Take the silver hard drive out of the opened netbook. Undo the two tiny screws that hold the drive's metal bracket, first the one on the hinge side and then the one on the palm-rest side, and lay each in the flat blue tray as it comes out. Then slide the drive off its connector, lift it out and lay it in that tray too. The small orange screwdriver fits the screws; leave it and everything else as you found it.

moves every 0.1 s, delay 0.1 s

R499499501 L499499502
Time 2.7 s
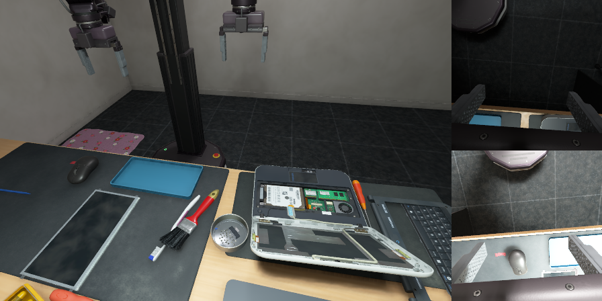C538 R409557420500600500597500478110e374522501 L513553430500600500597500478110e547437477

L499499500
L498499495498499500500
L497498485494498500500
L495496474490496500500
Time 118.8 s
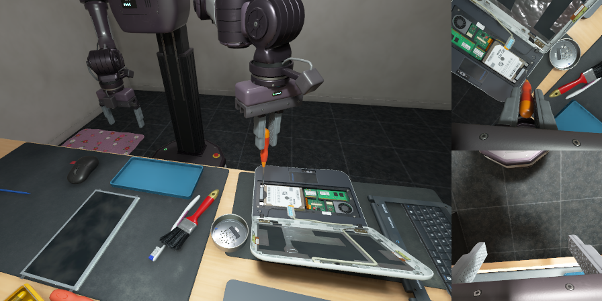C538 R409601420500600500597500478110e374568501 L520566340501600495407499462017e492510428

R500481501e501479498 L498479504e500477500
R499481501e501479498 L498479504e500477500
R499478501e502479498 L499478504e501477500
R499478501e502479498 L499478504e501477500
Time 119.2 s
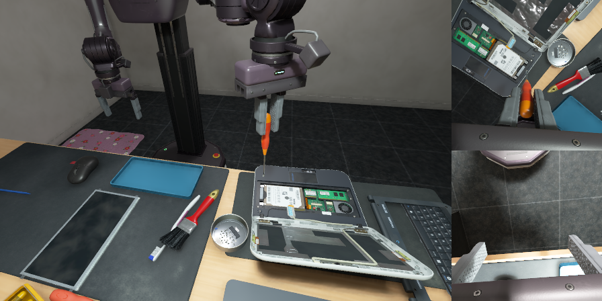C538 R409592420500600500597500478110e374559501 L520558340501600495407499462017e492501428

R499479501e501479498 L499478504e501477500
R499481502e501479498 L498479504e500477500
R499480501e501479498 L498479504e500477500
R499481501e502479498 L498480504e500478500
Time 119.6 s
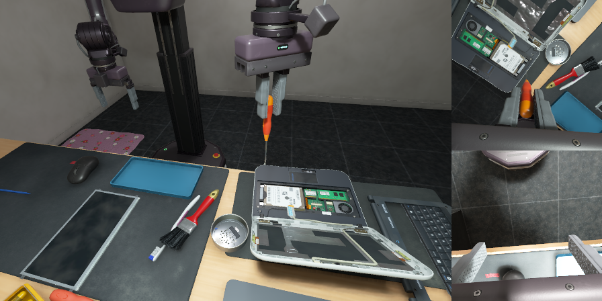C538 R409583420500600500597500478110e374550501 L520549340501600495407499462017e492492428

R499484501e502479499 L499483504e501479500
R500490502e501485499 L499489504e501484500
Le500492500
hold
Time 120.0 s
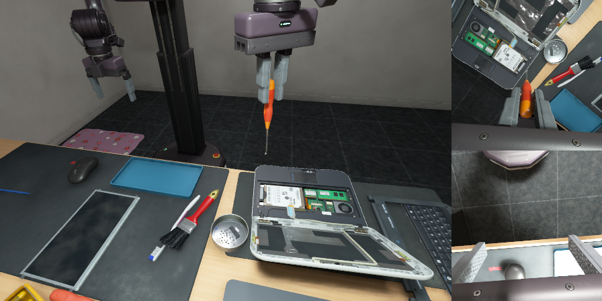C538 R409577420500600500597500478110e374542502 L520542340501600495407499462017e492484428

L498498504
hold
hold
hold
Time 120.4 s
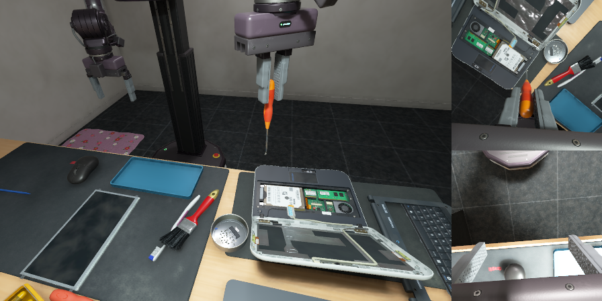C538 R409577420500600500597500478110e374542502 L520543340501600495407499462017e492485428

R499499501
hold
hold
hold
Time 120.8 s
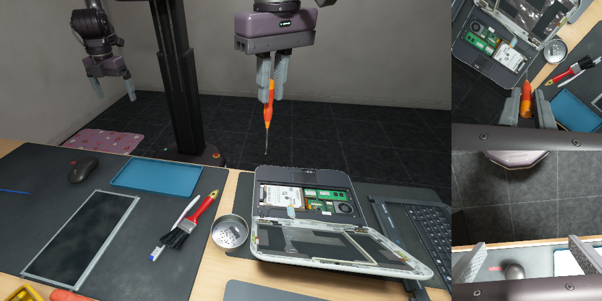C538 R409577420500600500597500478110e374542501 L520543340501600495407499462017e492485428

L494501505500508500500
L488505506501518500500
L480512508502532500500
L474516509503544499500
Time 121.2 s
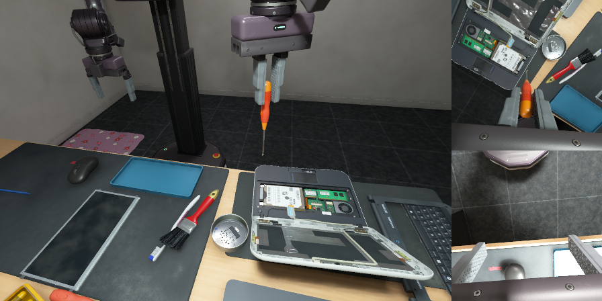C538 R409577420500600500597500478110e374542501 L518544340501600496403500475017e491488428

L470520510502551499500
L468520511502553500500
L467521512501554500500
L468521512500554500500
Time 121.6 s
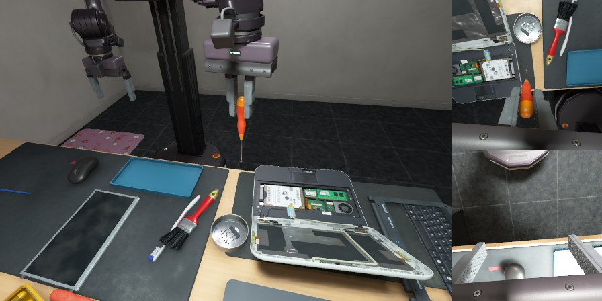C538 R409577420500600500597500478110e374542501 L506553344500600499412501547017e487503433

L468521512500555500500
L468521512500555500500
L468521512500554500500
L468521512501554500500
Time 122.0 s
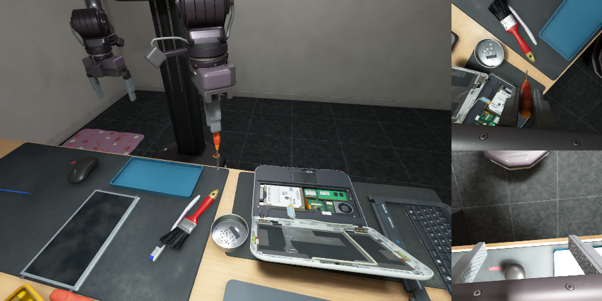C538 R409577420500600500597500478110e374542501 L492563349500600499476501597017e483515440

L468521511501554500500e493505504
L469521510500551500500
L474521509500542501500
L479520507500530501500
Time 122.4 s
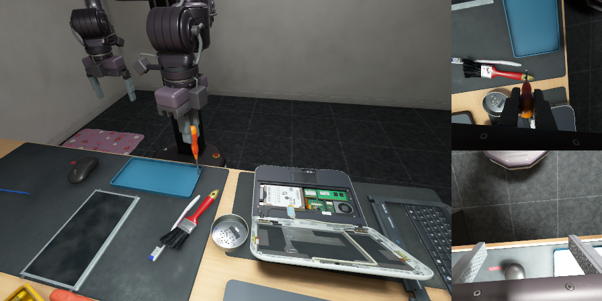C538 R409577420500600500597500478110e374542501 L478573353501600500554500584017e479521444

L486519506500517500500
L491517504500506500500
L495513502500501500500
L497509502
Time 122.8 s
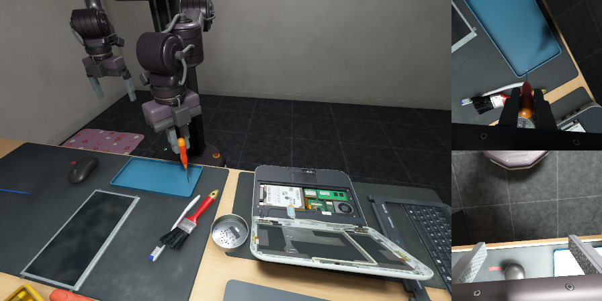C538 R409577420500600500597500478110e374542501 L472582355500600500577500564017e478522445

L499506502
L499503502
hold
hold
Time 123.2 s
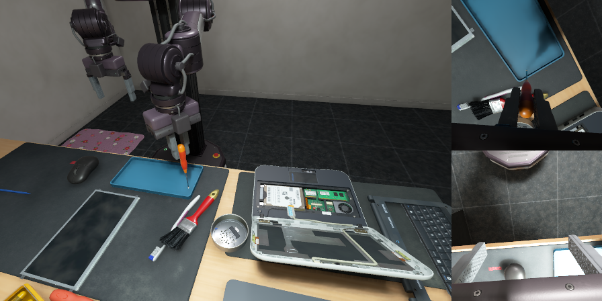C538 R409577420500600500597500478110e374542501 L471585355500600500577500564017e479522445

hold
hold
L500499501
L500499500
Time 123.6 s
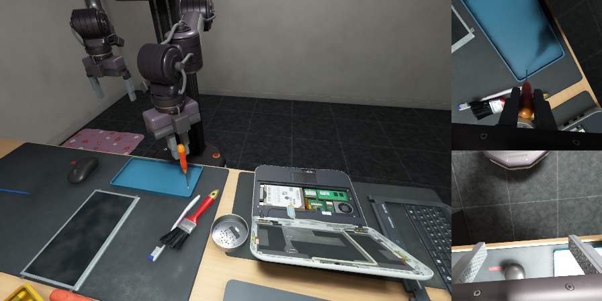C538 R409577420500600500597500478110e374542501 L471585355500600500577500564017e478522445

L500498500
hold
hold
hold
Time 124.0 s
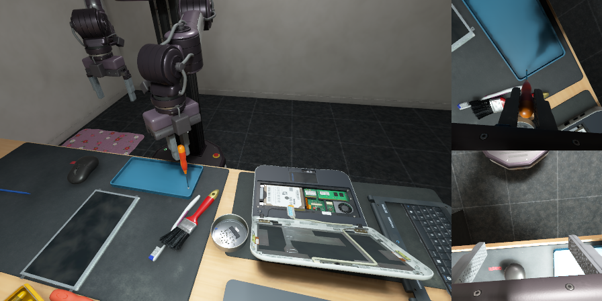C538 R409577420500600500597500478110e374542501 L471586355500600500577500564017e479521444

hold
hold
hold
hold
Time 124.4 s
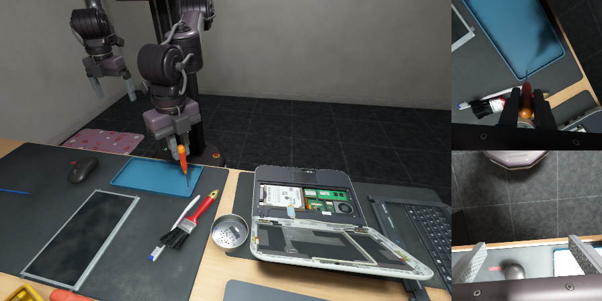C538 R409577420500600500597500478110e374542501 L471586355500600500577500564017e479521444

hold
L501499502
L502499502
L504499502
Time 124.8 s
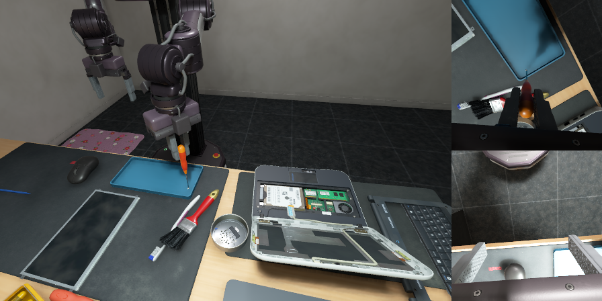C538 R409577420500600500597500478110e374542501 L472586355500600500577500564017e479521444

L505498501
L505498501
L505498500
L506499501
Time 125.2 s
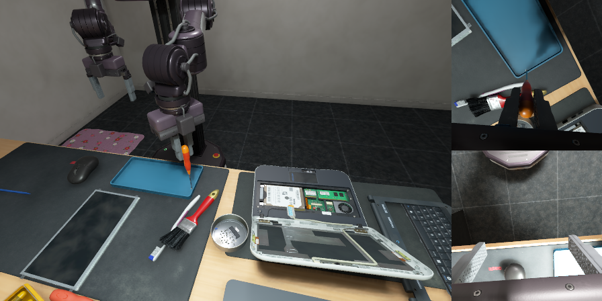C538 R409577420500600500597500478110e374542501 L474586355500600500577500564017e480520444

L506497500
L507495500
L507491500
L505490501
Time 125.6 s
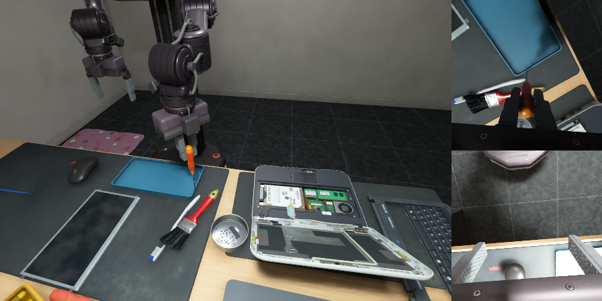C538 R409577420500600500597500478110e374542501 L477585354500600500577500564017e481520443

L502490502
hold
L499497502
hold
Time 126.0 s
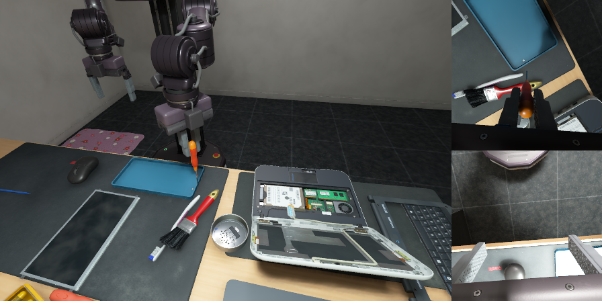C538 R409577420500600500597500478110e374542501 L479582354500600500577500564017e481520443

hold
L502497502500507500500
L506495502500517500500
L511493502500528500500
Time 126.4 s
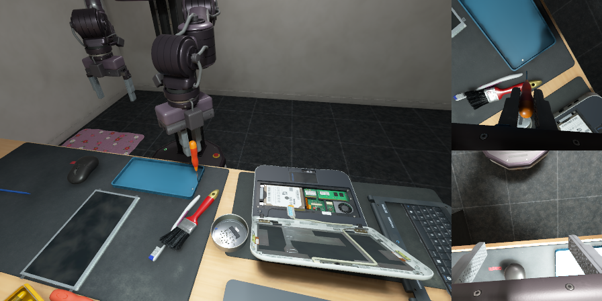C538 R409577420500600500597500478110e374542501 L480581354500600500581500558017e482519443

L516492502500538500500
L519490502500546500500e518480489
L520490503500549500500e519477487
L521492503500550500500
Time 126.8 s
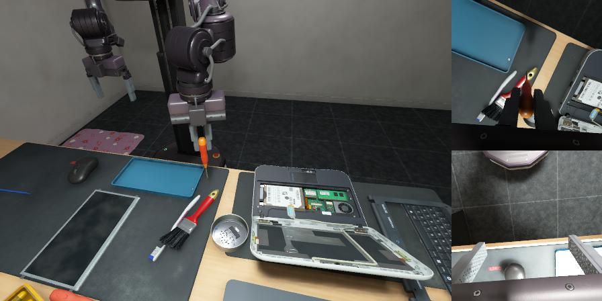C538 R409577420500600500597500478110e374542501 L487578353500600499600500500017e487515440

L520495503500551500500
L520496503500551500500
L520497503500550500500
L520497503500550500500
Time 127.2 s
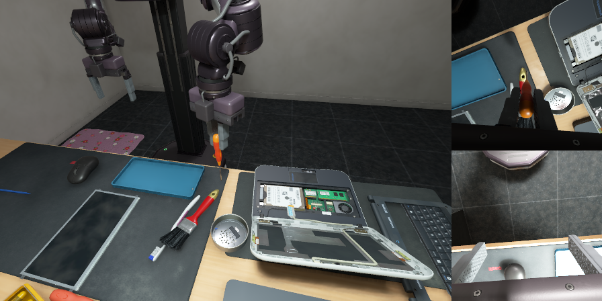C538 R409577420500600500597500478110e374542501 L496577353500600500572500430017e494506436

L520498503500551499500
L520498503500551499500e506488497
L520498503500551500500e505494500
L519498503499550500500e506496501
